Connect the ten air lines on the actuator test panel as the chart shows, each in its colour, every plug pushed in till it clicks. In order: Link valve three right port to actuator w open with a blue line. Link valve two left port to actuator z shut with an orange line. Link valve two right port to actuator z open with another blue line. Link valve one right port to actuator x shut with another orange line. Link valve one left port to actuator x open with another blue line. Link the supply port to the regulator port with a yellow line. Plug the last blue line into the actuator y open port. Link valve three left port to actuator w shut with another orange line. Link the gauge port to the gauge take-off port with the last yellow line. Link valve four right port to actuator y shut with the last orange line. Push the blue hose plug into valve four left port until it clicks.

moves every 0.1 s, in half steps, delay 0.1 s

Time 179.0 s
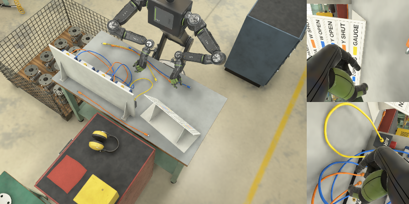C561 R482907550424564493528523407017t515524624i515570625m506543574r490541566l478540559e440856604 L565915516546567442578501563018t515476624i515430625m507456574r490460566l479461560e625850532

R520522573494534504500e535542490 L521508511500488500500
R518520567496530502500e534478462 L517506511500488498500
R512520565494530502500e544412430 L517506511500490498500
R504518572494534502500e558394425 L521508511500490500500
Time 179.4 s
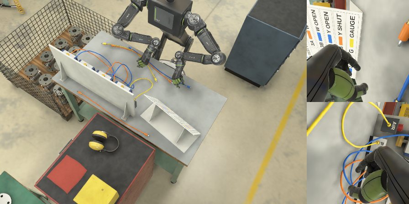C561 R487913566424564508505518402017t515524624i515570625m506543574r490541566l478540559e448862600 L569917518551567446572500569018t515476624i515430625m507456574r490460566l479461560e626852533

R497518582494538502500e568416440 L525508511500488500500
R491516588494542502500e561444457 L525508513500486500500
R483516587492542502500e546468473 L523508513500486500500
R477514587492540502500e533486484 L521508513500488500500
